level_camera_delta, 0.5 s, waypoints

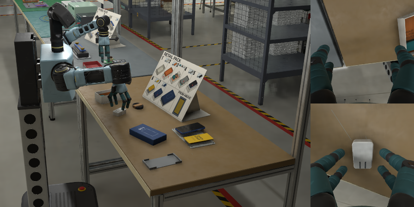R -181 910 2205, -1 100 0, 80 1 -60, 60, tips 19 -38 131, 19 38 131, -19 39 131, -19 -38 131. L -303 765 2617, 0 100 0, 22 0 -97, 112, tips 19 66 131, 19 -66 131, -19 -66 131, -19 66 131. Base. Camera 962, 0 38 93, 100 -1 0

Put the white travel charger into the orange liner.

R500530498500500500501t500500500i500500500r500500500 L500500500500500500500 B500500500
